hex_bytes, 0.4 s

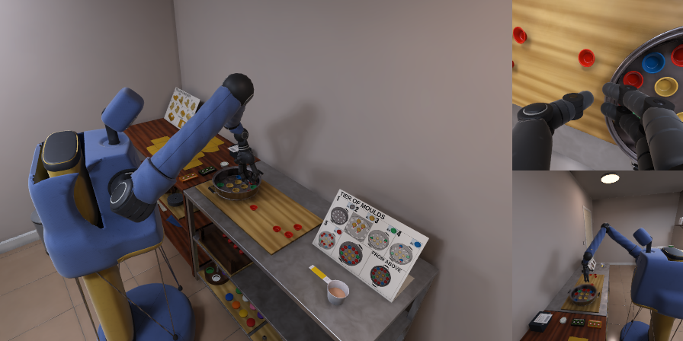R -6 942 1431, 21 96 -19, -71 28 65, 10, tips 0 -17 176, 15 16 178, -15 15 178. Base. Camera 1093, 1 52 85, 100 -2 0

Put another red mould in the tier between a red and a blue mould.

9387068527C770C47DEE2800800800800800800800800800800800800
